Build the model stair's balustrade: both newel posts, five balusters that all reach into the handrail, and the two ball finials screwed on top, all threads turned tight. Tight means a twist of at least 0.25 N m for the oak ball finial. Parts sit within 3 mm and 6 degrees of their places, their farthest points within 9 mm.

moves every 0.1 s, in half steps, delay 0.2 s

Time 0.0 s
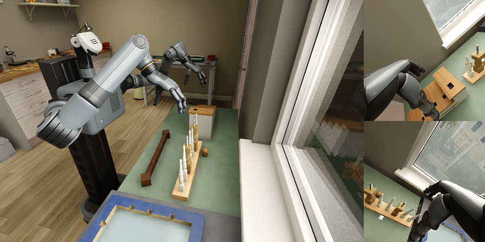C529 R486572413500600500594500466096t517487622i529606624m506607625r482607621e411565362 L516587520500600501406500534096t517513622i529394623m506393625r482393621e451597584

hold
R500494500 L500494500
R500480500e500482500 L500480500e500482500
R500468500e500466500 L500468500e500466500
R498464499e498462499 L498464499e497462501
R498474499e498472499 L497474501e497474501
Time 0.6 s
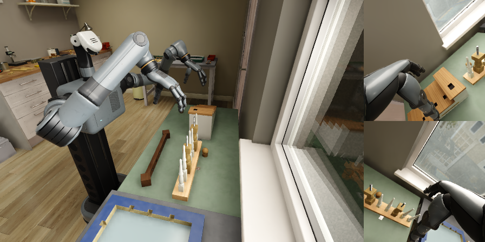C529 R487568413500600500594500466096t517487622i529606624m506607625r482607621e411561362 L516583520500600501406500534096t517513622i529394623m506393625r482393621e451593584

R500488500 L500486500
hold
hold
R500498500
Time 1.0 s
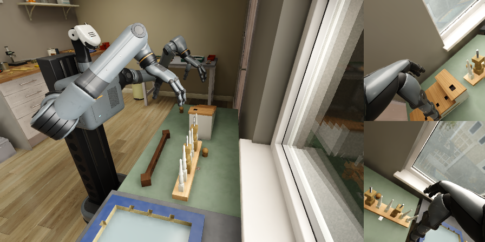C529 R486565413500600500594500466096t517487622i529606624m506607625r482607621e410558362 L516580520500600501406500534096t517513622i529394623m506393625r482393621e451589584

hold
B498500500
B489500500
B474500500
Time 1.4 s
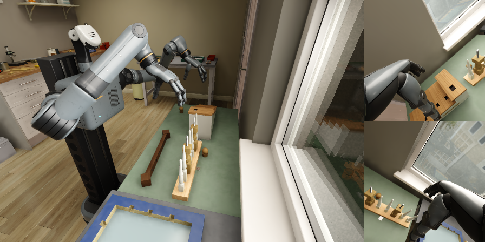C529 R486565413500600500594500466096t517487622i529606624m506607625r482607621e410558362 L516580520500600501406500534096t517513622i529394623m506393625r482393621e451589584

B462500500
B459500500
B467500500
L503502499 B483500500
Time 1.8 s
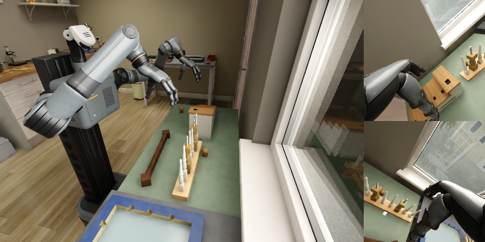C529 R473564418500600500594500466096t517487622i529606623m506607625r482607621e397558367 L502579525500600501406500534096t517513622i529394623m506393625r482393621e438589588

hold
hold
hold
hold
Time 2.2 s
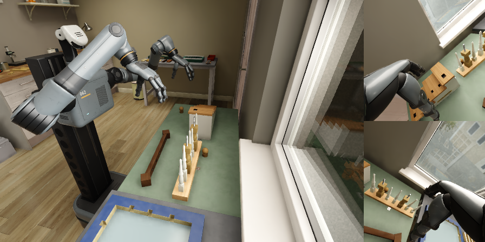C529 R470565419499600500594501466096t517487622i529606623m506607625r482607621e393558368 L500580526500600501406500534096t517513622i529394623m506393625r482393621e434590590

hold
hold
hold
hold
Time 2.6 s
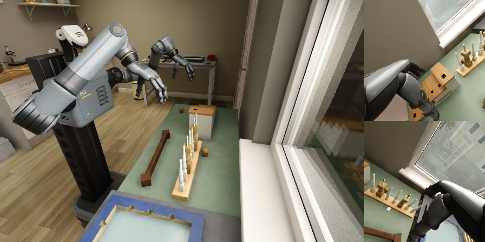C529 R469564419500600500594500466096t517487622i529606623m506607625r482607621e393558368 L498579527500600500406500534096t517513622i529394623m506393625r482393621e434589590

hold
hold
hold
R500502504504500500500
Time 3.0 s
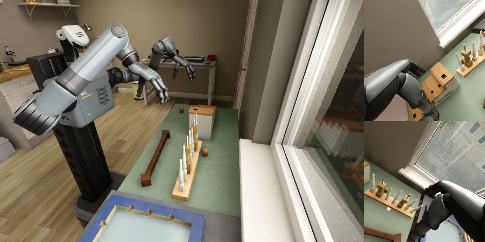C529 R469565419500600500594500466096t517487622i529606623m506607625r482607621e393558368 L499580526500600501406500534096t517513622i529394623m506393625r482393621e434589590

R498504510511500500500e493502495
R495506515516500498500e490502493
R490506522522502499500e484500491
R488506528529504499500e480504487
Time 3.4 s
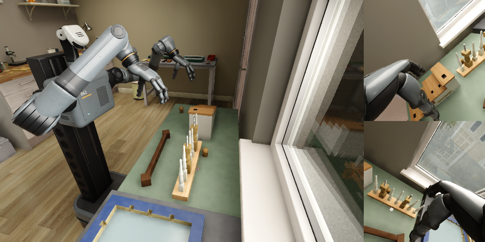C529 R469565421500600507594502466096t517487622i529606623m506607625r482607621e392558367 L499580526500600501406500534096t517513622i529394623m506393625r482393621e434589590

R486504533537504501500e478506486
R482502540545506502500e474508484
R479496543550510504500e470508483
R475490548558512508500e466506483
